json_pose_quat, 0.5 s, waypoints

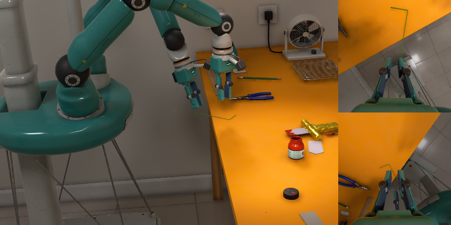R 541 -198 101, 0 0 -100, -85 -53 0, 16. L 455 -85 33, 27 -16 -95, -51 -86 0, 16. Camera 368 -1913 766, -1 92 -38, 100 -2 -7
{"right": {"position": [0.541, -0.198, 0.101], "rotation": [0.002, 0.874, -0.486, -0.001], "gripper": 0.016}, "left": {"position": [0.455, -0.085, 0.033], "rotation": [0.040, 0.952, -0.261, 0.152], "gripper": 0.016}}

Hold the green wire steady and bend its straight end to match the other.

{"left": {"position": [0.446, -0.099, 0.012], "rotation": [0.046, 0.939, -0.306, 0.149]}}
